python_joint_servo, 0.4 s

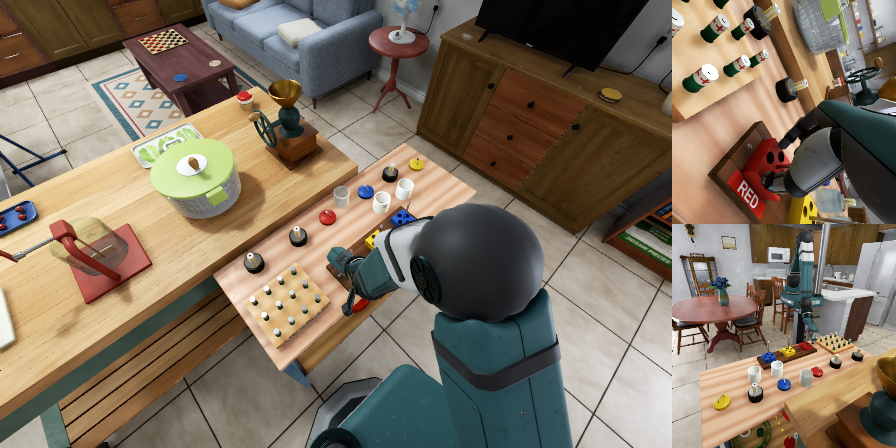R joints -71 40 126 -29 -31, 229 472 55, 35 6 -94, -9 100 3, 23, tips 15 21 124, 16 73 125, 6 44 73. Torso joints 726. Base. Head 50 57. Camera -15 227 805, 35 42 -84, 77 -64 0
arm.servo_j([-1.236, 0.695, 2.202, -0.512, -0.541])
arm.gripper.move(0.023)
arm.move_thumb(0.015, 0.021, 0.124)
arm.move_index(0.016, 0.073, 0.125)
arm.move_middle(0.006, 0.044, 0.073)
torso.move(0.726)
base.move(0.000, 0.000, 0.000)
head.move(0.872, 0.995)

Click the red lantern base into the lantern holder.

arm.servo_j([-1.234, 0.750, 2.179, -0.540, -0.541])
arm.gripper.move(0.027)
arm.move_thumb(0.015, 0.017, 0.124)
arm.move_index(0.014, 0.076, 0.125)
arm.move_middle(0.006, 0.044, 0.074)
